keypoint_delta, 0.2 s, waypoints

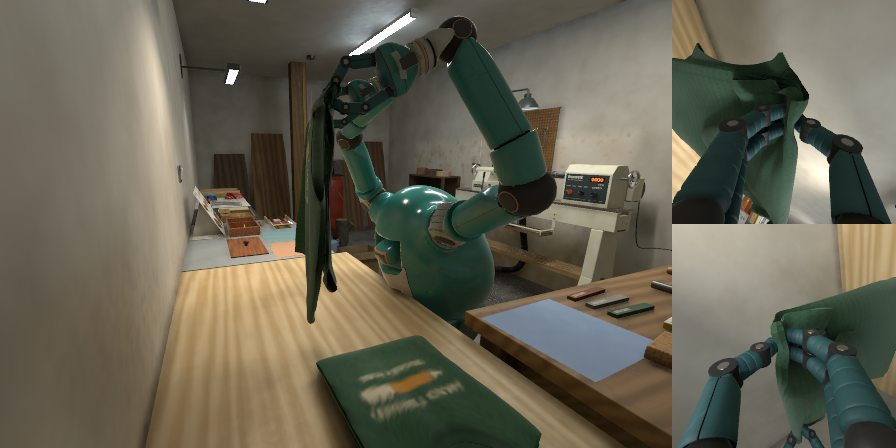R -35 -93 850, -87 42 -25, 45 89 -5, 4, tips 0 -12 145, 12 9 145, -12 9 146. L 0 -93 597, -90 43 -11, -42 -90 -6, 3, tips 0 15 146, 12 -4 146, -12 -5 145. Base. Camera 474, 0 21 98, 100 0 0

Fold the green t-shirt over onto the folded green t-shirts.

R510501482501500501496492501t500525486i500482492m500481492 L506500480502503504498495503t500473485i500521489m500517491
